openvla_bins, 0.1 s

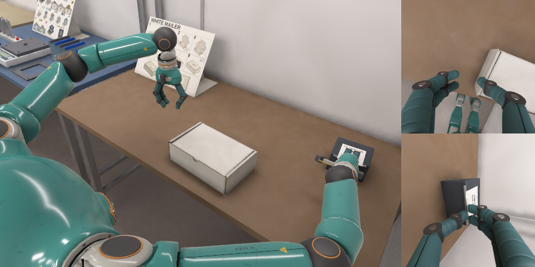R 463 89 937, 51 -10 85, 24 -94 -26, 0, tips 0 -7 144, 12 6 146, -12 6 146. L -103 -106 1054, 2 76 65, 91 26 -32, 33, tips 0 26 145, 12 -24 146, -12 -25 147. Base. Camera 1577, 1 -80 -60

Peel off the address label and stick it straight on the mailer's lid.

127 124 123 128 128 128 0 128 128 128 128 128 128 128 128 128 128 128 128 128 128 128 67 128 128 128 128 128 128 128 128 128 128 128 128
